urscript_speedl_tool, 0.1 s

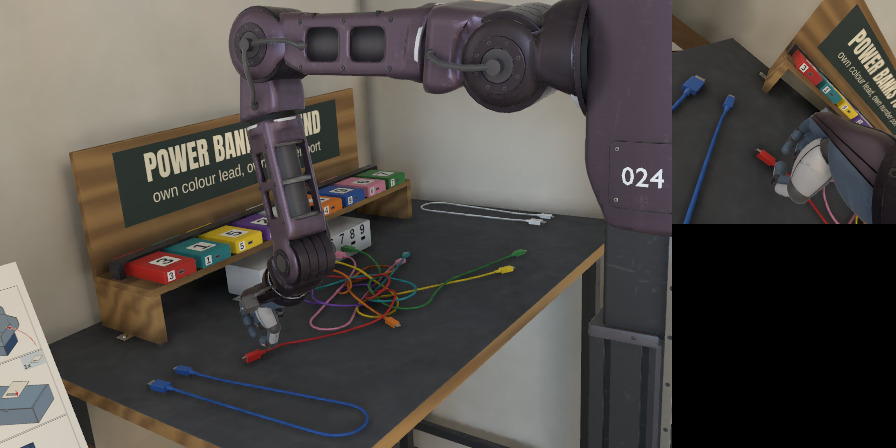R -150 452 955, -10 99 14, -58 -17 80, 5, tips 14 27 90, 15 52 92, 5 36 62, -8 34 55, -18 33 50. Base. Camera 1322, -2 29 96, 100 9 0

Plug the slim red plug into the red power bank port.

speedl(in_tool([0.007, -0.016, 0.052, -0.06, 0.00, -0.06]), a=5)
rq_move(246)
set_thumb([0.000, 0.000, 0.000])
set_index([0.000, 0.000, 0.000])
set_middle([0.000, 0.000, 0.000])
set_ring([0.000, 0.000, 0.000])
set_little([0.000, 0.000, 0.000])
set_base([0.000, 0.000, 0.00])
